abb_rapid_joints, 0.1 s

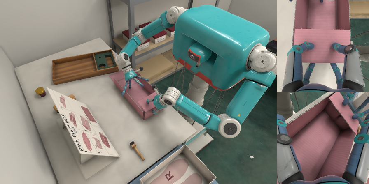R joints 20 46 -30 103 89 -70 30, 390 -188 71, -3 71 -70, 100 1 -2, 126, tips 0 -99 105, 104 0 100, 0 101 104, -103 0 101. L joints 39 18 -44 102 57 -83 109, 386 -12 94, -1 -52 -86, -71 -60 38, 66, tips 0 40 123, 39 0 123, 0 -40 123, -40 0 123. Torso joints 501. Base. Camera 829 448 927, -38 -54 -75, -81 58 0
T_ROB_R: MoveAbsJ [20.2,46.2,-29.6,102.7,89.1,-70.3,29.8], vmax, fine, tool0;
T_ROB_R: g_MoveTo 126.1;
T_ROB_R: Set_thumb [0.0,-99.3,105.1];
T_ROB_R: Set_index [103.9,0.0,100.4];
T_ROB_R: Set_middle [0.0,101.0,103.7];
T_ROB_R: Set_ring [-103.0,0.0,101.4];
T_ROB_L: MoveAbsJ [38.7,18.2,-44.4,101.7,57.2,-83.0,109.4], vmax, fine, tool0;
T_ROB_L: g_MoveTo 66.5;
T_ROB_L: Set_thumb [0.0,39.8,123.3];
T_ROB_L: Set_index [38.5,0.0,122.6];
T_ROB_L: Set_middle [0.0,-40.1,123.5];
T_ROB_L: Set_ring [-40.5,0.0,123.4];
Set_torso [500.8];
Set_base [0.0,0.0,0.0];

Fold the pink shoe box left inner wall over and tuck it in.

T_ROB_R: MoveAbsJ [19.0,46.1,-29.6,103.2,88.0,-68.9,28.6], vmax, fine, tool0;
T_ROB_R: Set_thumb [0.0,-92.5,111.2];
T_ROB_R: Set_index [105.0,0.0,98.8];
T_ROB_R: Set_middle [0.0,101.9,103.1];
T_ROB_R: Set_ring [-103.2,0.0,101.3];
T_ROB_L: MoveAbsJ [37.9,17.9,-44.4,100.7,57.3,-81.4,108.1], vmax, fine, tool0;
T_ROB_L: g_MoveTo 66.3;
T_ROB_L: Set_index [38.6,0.0,123.6];
T_ROB_L: Set_middle [0.0,-39.9,123.4];
T_ROB_L: Set_ring [-40.0,0.0,123.6];
Set_base [0.1,0.0,0.0];
